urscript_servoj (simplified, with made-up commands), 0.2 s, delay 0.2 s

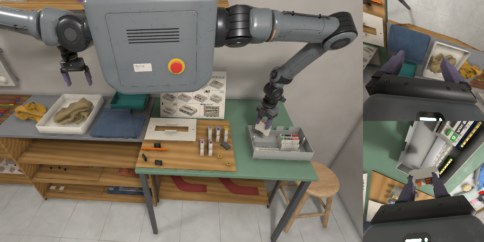R joints 55 88 -113 107 -33 -15 -24, 208 -497 151, 0 1 -100, -82 -57 -1, 44. L joints -12 102 -5 128 -69 -1 128, 310 436 378, 0 0 -100, 0 100 0, 94. Torso joints 743. Base. Camera -668 -65 926, 77 0 -64, -2 -100 -3
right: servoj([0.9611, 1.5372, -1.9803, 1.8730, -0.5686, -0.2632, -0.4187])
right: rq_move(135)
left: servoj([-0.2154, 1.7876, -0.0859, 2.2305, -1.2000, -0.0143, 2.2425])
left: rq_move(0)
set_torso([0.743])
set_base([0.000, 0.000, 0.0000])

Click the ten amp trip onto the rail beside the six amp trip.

right: servoj([0.9160, 1.5923, -1.9646, 1.7165, -0.5218, -0.1056, 0.0344])
right: rq_move(162)
left: servoj([-0.2174, 1.7881, -0.0839, 2.2305, -1.2003, -0.0147, 2.2430])
